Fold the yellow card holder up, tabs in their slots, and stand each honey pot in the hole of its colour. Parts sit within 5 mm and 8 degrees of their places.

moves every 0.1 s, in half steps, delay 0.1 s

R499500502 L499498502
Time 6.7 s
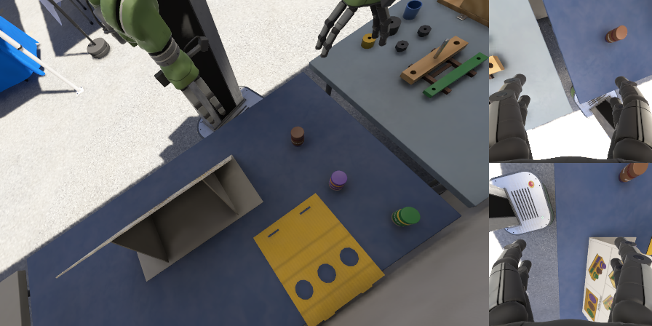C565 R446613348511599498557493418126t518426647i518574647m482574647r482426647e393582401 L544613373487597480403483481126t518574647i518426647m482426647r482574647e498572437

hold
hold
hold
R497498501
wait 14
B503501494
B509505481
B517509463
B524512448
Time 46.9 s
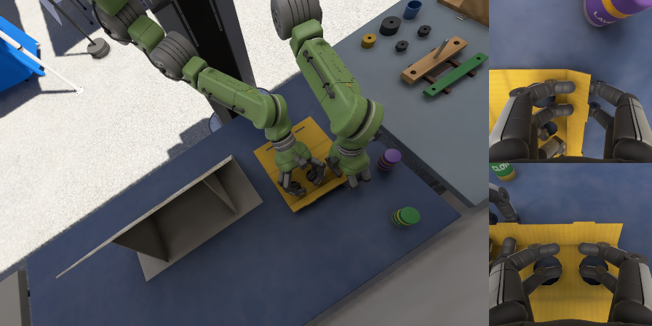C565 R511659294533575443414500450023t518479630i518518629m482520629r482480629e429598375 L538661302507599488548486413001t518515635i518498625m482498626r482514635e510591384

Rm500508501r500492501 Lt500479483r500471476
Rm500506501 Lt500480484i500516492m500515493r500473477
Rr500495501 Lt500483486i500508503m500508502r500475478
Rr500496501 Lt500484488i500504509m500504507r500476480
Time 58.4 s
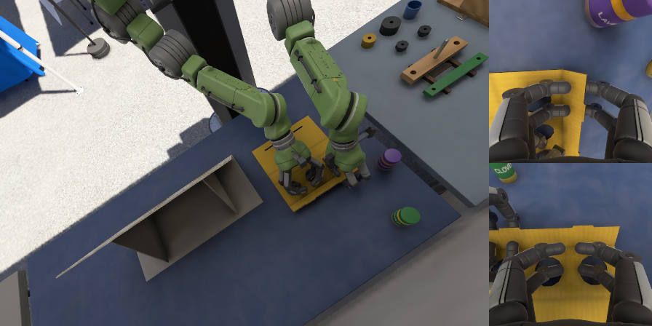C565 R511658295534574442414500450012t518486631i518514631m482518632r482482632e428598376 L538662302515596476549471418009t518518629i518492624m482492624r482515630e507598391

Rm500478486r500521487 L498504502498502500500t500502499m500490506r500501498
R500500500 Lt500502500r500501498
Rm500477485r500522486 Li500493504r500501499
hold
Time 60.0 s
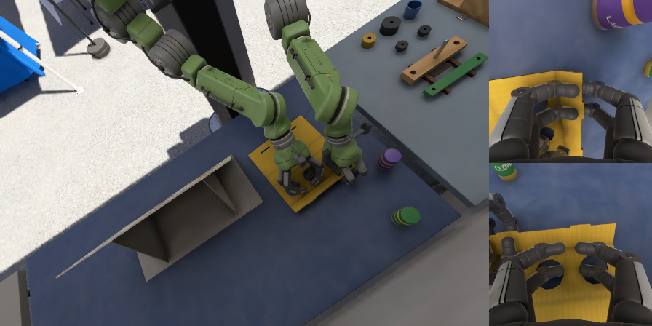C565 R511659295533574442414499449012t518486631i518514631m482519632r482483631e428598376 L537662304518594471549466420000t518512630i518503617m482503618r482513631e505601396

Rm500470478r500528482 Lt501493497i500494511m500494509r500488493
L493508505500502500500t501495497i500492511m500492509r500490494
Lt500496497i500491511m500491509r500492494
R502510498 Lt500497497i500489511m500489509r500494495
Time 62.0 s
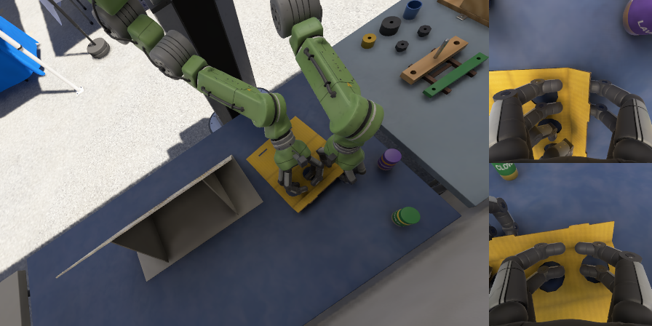C565 R511659295534574442414499448012t518486631i518514631m482521631r482484629e429598376 L534662309502600497559497419016t519518630i518485628m482485628r482520630e511591383

Rr500526489 L496498501t500493497i500507498m500507497r500487494
Rr500526490 Lt500498500i500500502m500499503r500493497
Lt500500501i500499503m500494506r500496499
Rt500498500i500502500m500470481r500524491 Lt500502501i500497503m500493505r500498500
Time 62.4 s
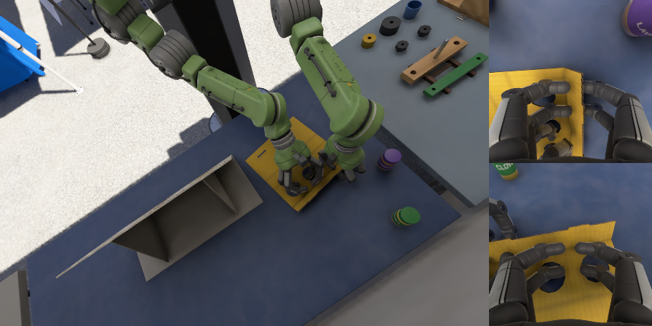C565 R511659295534574442415499448012t518486631i518514631m482521631r482484629e429598376 L534661309502600497559497420004t518512628i518492625m482494624r482515628e511591383

R498518498t500492500i500508500m500475483r500518494 L496500499500504500500t500502501i500496502m500493503r500499500
R498504498t500487500i500513500m500480485r500511496 L497500495500506500500t500502501i500494503m500494503r500500499
R498498498t500487501i500513500m500483485r500507497 L498500491500510500500t500501500i500494502m500495502r501499499
R498498498m500485485r500504497 L500496490500512500500t500501500i500495502m500496501r501499499
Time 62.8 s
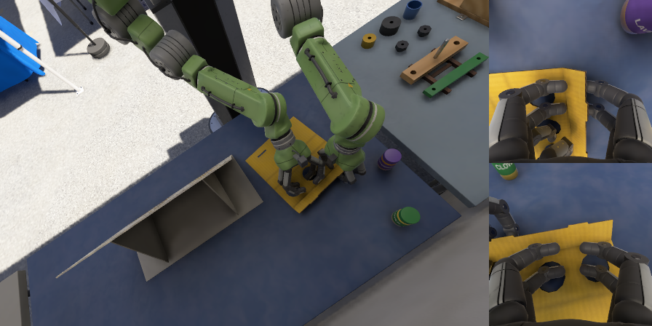C565 R511659295533575443414499448030t518477631i518522631m482521631r482484629e429598376 L534662308502600497557497418012t519515630i518487628m482487629r482518630e511590383

Rm500486487r500501499 L500494490498512500500t500501500m500497501r501499499
Rt500499500m500488488r500499500 L500494490498512500500i500498501r501500500
Rt500500499m500490490r500498501 L500496490500512500500t500501500m500498501
R502496502m500493493r500497502 L499498492500510500500i500498501m500498501
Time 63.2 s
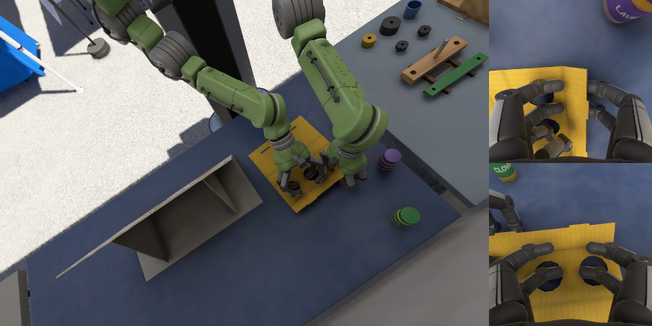C565 R511658295534574442414500449042t518471632i518529631m482518625r482481627e428598376 L535662305501600497550497413017t519517631i518484629m482484629r482519631e511589381

R500488500m500506504r500494503 L499498494498506498500
R500478502m500514509r500492502 Lr500500499
R496478522500496500500m500516510r500493502 L500498502500502500500
R491488549500490500500r500495501 L499498504
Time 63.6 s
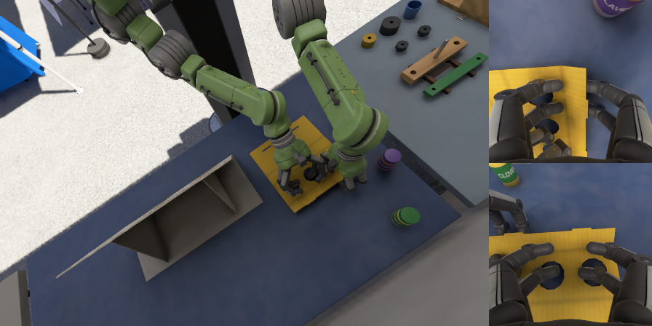C565 R511655295534574442414500449042t518471631i518529631m482520626r482475630e428598376 L535662304502600497546497411018t519517631i518483629m482483629r482520631e511587379

R491498570498486498500m500506503
R498504579495486495500
R502512565495490495500e471504527
R505520540494496497500
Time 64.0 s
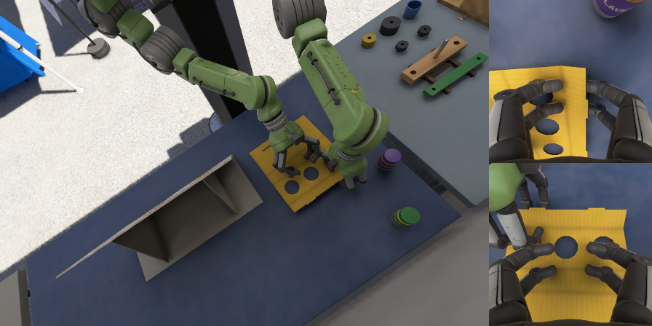C565 R510655310541572444419500441041t518471631i518529631m482528631r482472631e420599383 L535661304501600497546497411019t519517631i518482629m482483629r482520631e512587379

R503528519
R501532506 Lm500499501
R497530504r500498501 Li500499501
R495530503502500500500r500497502
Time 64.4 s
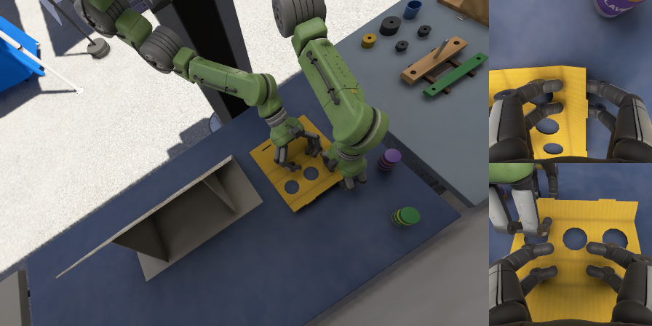C565 R511658313542570443420500441042t518471631i518529631m482530629r482473629e418600385 L535661304501600497546497411019t519517631i518482629m482483630r482520631e512586379

Rr500496502
Rm500498503r500496503
Rr500495504
R493524505m500498504
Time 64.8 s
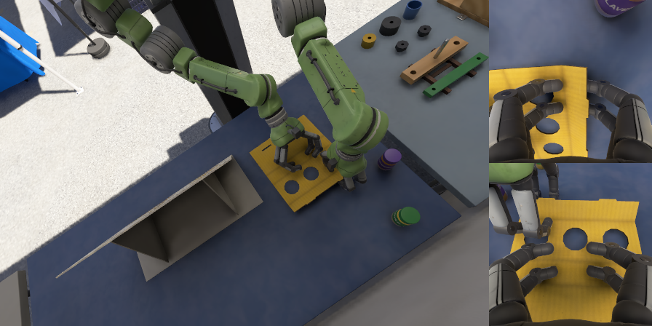C565 R511658313543570443420500440042t518471631i518529631m482530628r482473628e418600385 L535661304501600497546497411019t519518631i518482630m482482630r482520631e512586378

R491508506502498500500r500494504
R491492517500496500500m500498504r500494504
R492486535498494498500r500494503
R492482555497490495500
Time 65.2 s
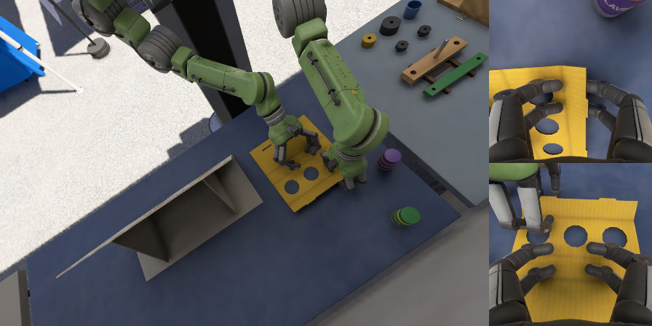C565 R510657316543571444421500438042t518471631i518529631m482529632r482469632e417599386 L535662304501600498546497411020t519518631i518482630m482482630r482520631e512586379

R491490574494488497500m500500499r500502499
R488502575496490497500m500501498r500504498
R493514552498494498500
R497522526
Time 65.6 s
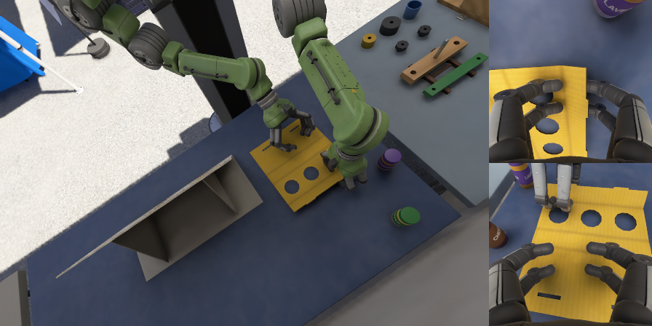C565 R508656330549568446426500433042t518471631i518529631m482529631r482470632e408599391 L535661304501600497546497411019t519518631i518482630m482482630r482520631e512586379

R500528510r500501499
R497532506 L500500502498496500500
R493532503m500498501 L495498505494488497500
R491532502r500497502 L492500509491484494500
